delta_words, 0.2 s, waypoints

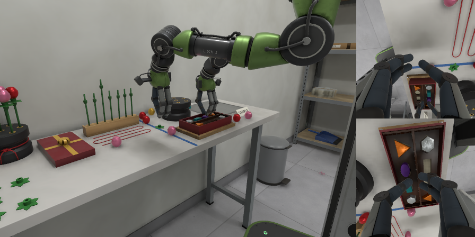R 117 260 901, 5 100 -7, 64 -8 -76, 12, tips 0 -15 145, 12 14 146, -12 14 147. L -60 212 722, 2 100 -3, -50 4 87, 11, tips 0 15 145, 12 -13 146, -12 -14 147. Base. Camera 334, 0 31 95, 100 1 0

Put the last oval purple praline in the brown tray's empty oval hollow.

R right 1 up 9 away 54 tipaway 1 cw 9 open 1t500500500i500500500m500500500 L right 0 open 1t500500500i500500500m500500500 B500500500
